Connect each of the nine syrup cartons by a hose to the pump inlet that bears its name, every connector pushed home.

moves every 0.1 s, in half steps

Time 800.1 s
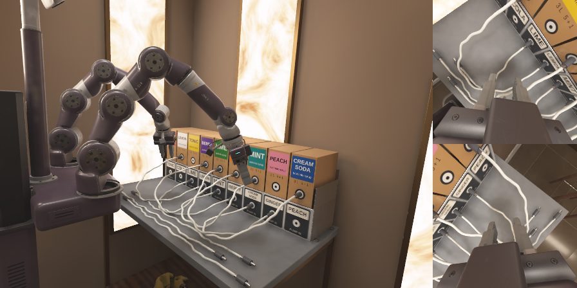C510 R534573460538593501504500400034e458479443 L448573553508591541600495493034e391480512

hold
hold
hold
hold
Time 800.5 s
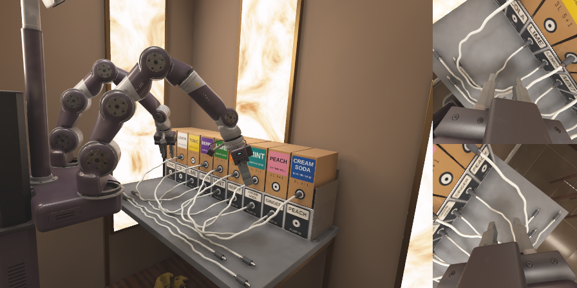C510 R535573460537593502504500400034e458479443 L449573552507591542600495493034e391480512

hold
hold
hold
R497502492500506500500 L485502505500494500500
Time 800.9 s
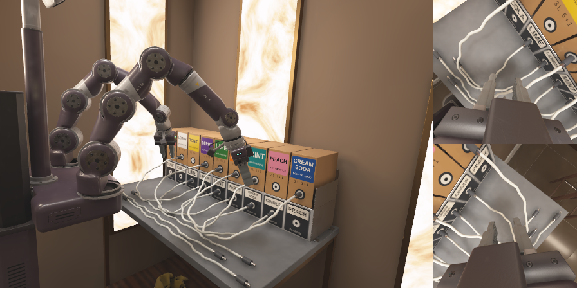C510 R535573459537593502504500400034e458479443 L449573552507591542600495493034e391480512

R497508484500512498500 L471508509500488500500
R499516470500522498500 L452516514500478500500
R500522460500532498500 L434522519500468502500
R500526451500538498500 L423526523500462502500
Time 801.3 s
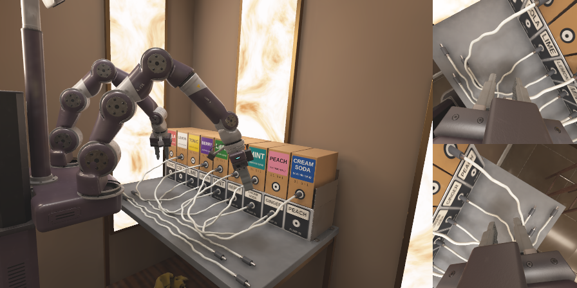C510 R536577454538593496489500401034e459480442 L441576555501591542600496508034e390480513

R500528447499540496500 L417528524500460502500
R500530447499540496500 L417528524500460502500
R500530447497540496500 L414528522499460504500
R500528447497540496500 L416528522499460504500
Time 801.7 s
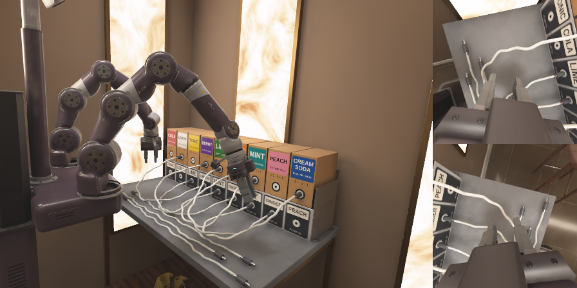C510 R536583443537592485461501408034e463483441 L424582560487591540593497536034e388481517

R498530448497540496500 L416528522500460502500
R498532450497538496500 L418530521500462502500
R497538454498536498500 L424536518498464502500
R494556464498530498500 L435552515498470502500
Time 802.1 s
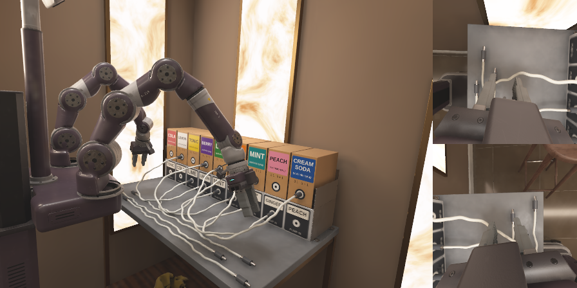C510 R536591433532591474438500422034e468488440 L407589565476591534580499560034e386482522

R490574477500522498500 L451570508500476502500
R488590490500512498500 L468586501500486502500
R488594498500506498500 L479592495500492502500
R488576502500504498500 L487574492500496500500
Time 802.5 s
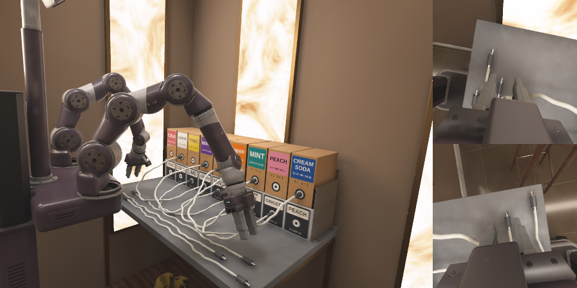C510 R534609429530591470429500429034e476499441 L400606566470591530572501570034e393492530

R492548501 L491548495
R494522499 L493522497
R496504501500500500500 L496508499
R496498501
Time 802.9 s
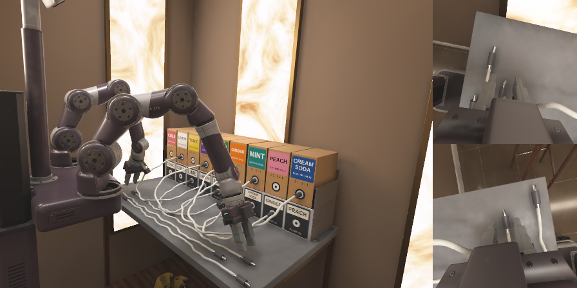C510 R533616429530591470428500430034e478504441 L399613565470591530571500570034e395497532

hold
hold
hold
R498502500 L502508498500502500500
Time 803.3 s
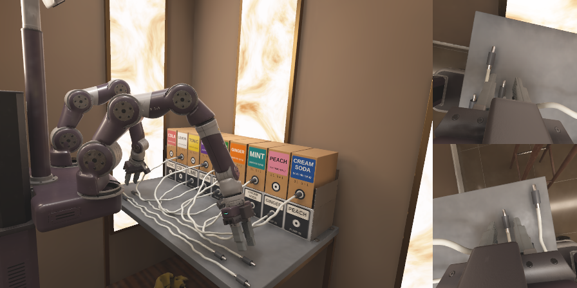C510 R533616430529591470428500430034e478504441 L399613565470591530571500570034e395497532

R498508500 L506518497500504500500
R500518500500498500500 L506534499500506500500
R500524500 L506542499500506498500
R498526500500498498500 L506540497
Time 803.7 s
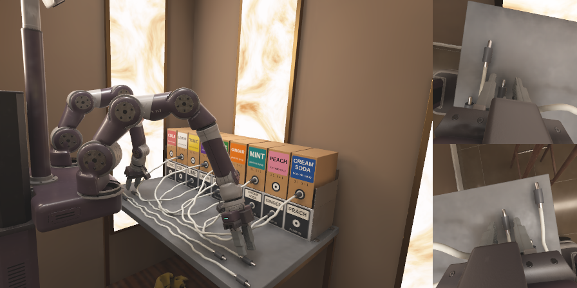C510 R533620430529591470429500430034e480507441 L401620565472591531574500567034e399502533

R498524500 L505530493
R498522500 L511516482
R498520500 L520508472
R498518500 L524504474
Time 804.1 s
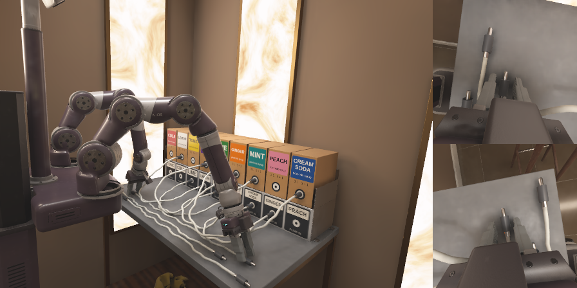C510 R533625430530590470429500429034e481511442 L404624561472591531574500567034e402506532

R500514500 L519504479
R498510500 L510502486
R498504500 L501502494
hold
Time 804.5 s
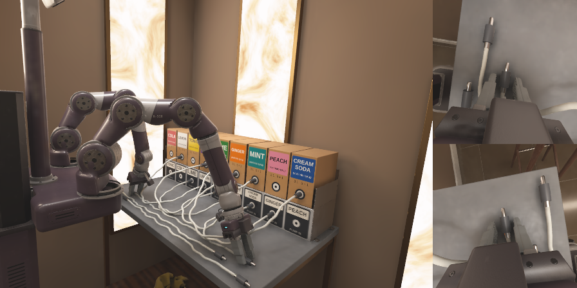C510 R533627430530590470429500429034e481513442 L406625558472591531574500567034e404507529

hold
R498504500502500500466 L500500500500500500465
hold
R502504502502498500500
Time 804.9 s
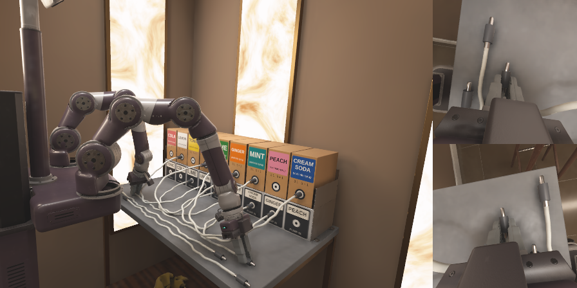C510 R533627429530590470429500429016e481513442 L406625558472591531574500567016e404507530

hold
R502502500 L498498500
R502494502502498500500e500502498 L498490500500504500500e502490502
R500480502502494500500 L500478500500506500500
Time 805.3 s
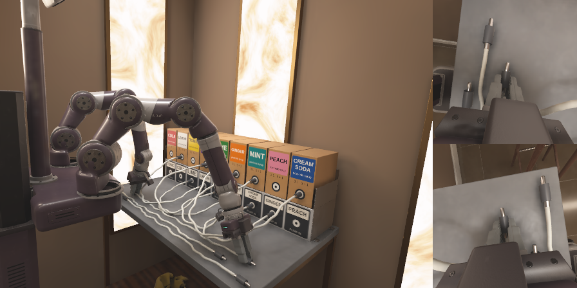C510 R533626430530591471430500428016e481513442 L406624558473591532575500566016e404506530

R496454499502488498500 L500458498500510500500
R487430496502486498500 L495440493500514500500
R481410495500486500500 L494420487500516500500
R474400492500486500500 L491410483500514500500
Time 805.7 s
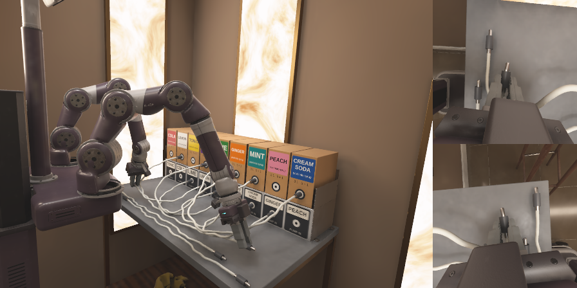C510 R532614429534591474437502423016e475502440 L406613557476591534581499559016e399496525

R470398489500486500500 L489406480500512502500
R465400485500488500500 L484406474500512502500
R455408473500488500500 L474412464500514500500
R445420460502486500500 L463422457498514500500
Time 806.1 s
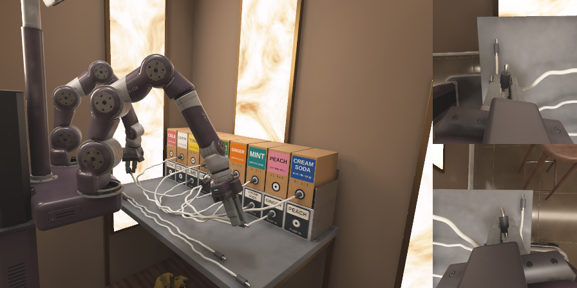C510 R524592425538590479446503416016e461486436 L402592550480591537587499550020e385481515

R439430451502484502500 L452432453498514502500
R441440451500486502500 L450440453498514502500
R453458461500490502500 L460458464500510502500
R470472475500494500500 L472472478500506502500
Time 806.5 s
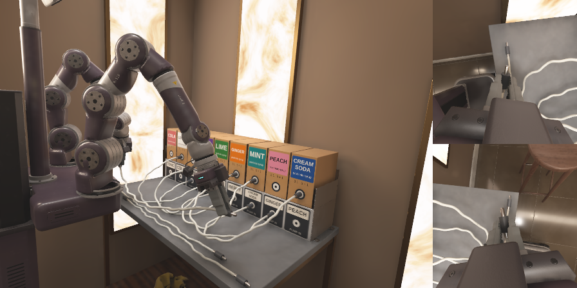C510 R514581416539590484453504412016e448475430 L393581541483591539591499542015e367473506

R486486486498496500500 L486486490
hold
R498498500 L500498500498500500500
hold
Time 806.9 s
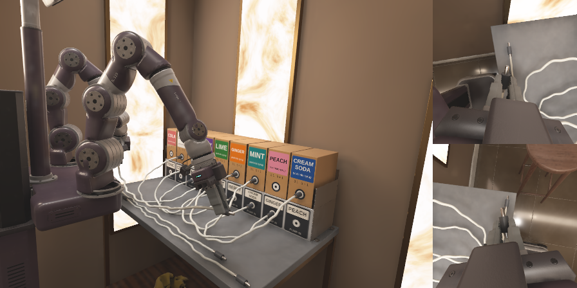C510 R513580415539590483454503411016e446473430 L393580541483591538591500541015e364472505

hold
hold
hold
hold
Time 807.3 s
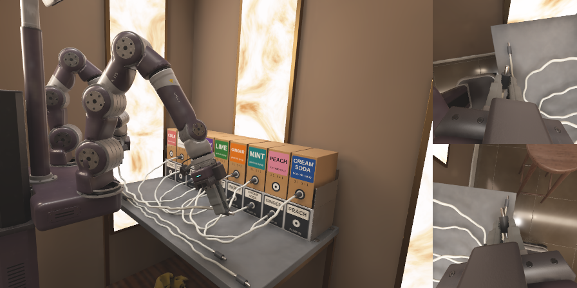C510 R513580415539590483454504411016e446473430 L393580541483591538591500541015e364472505

hold
hold
L498500500
hold
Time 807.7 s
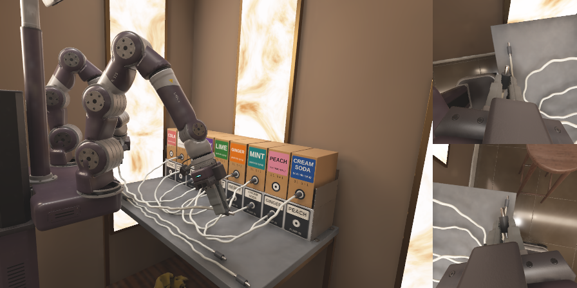C510 R513580415539590483454504411016e446473430 L393580541483591538591500542015e364472505

hold
R500494510502498500500 L501498508500504500500
R502490526502494500500 L507494521500508500500e507498507
R506484552502488500500 L519490542500514500500
